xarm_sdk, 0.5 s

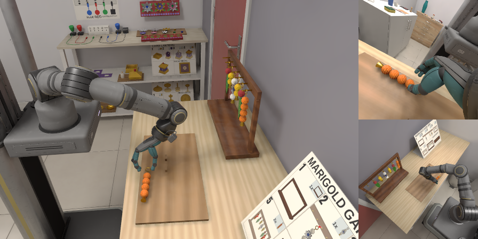R 376 -184 58, -3 -34 -94, -100 8 0, 34, tips 12 16 104, 17 62 106, 3 63 105. Base. Camera 449 -884 703, 6 84 -55, 100 -8 -2
arm.set_servo_cartesian([376.1, -184.3, 57.9, 179.9, -20.2, -94.5])
arm.set_gripper_position(353)
arm.move_thumb(12.4, 16.4, 104.2)
arm.move_index(17.4, 62.5, 105.6)
arm.move_middle(3.3, 62.6, 105.3)
base.move(0.0, 0.0, 0.0)

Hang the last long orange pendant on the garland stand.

arm.set_servo_cartesian([376.8, -184.5, 46.6, 180.0, -20.2, -95.1])
arm.set_gripper_position(409)
arm.move_thumb(12.4, 12.9, 104.2)
arm.move_index(17.4, 65.5, 105.6)
arm.move_middle(3.3, 65.1, 105.3)
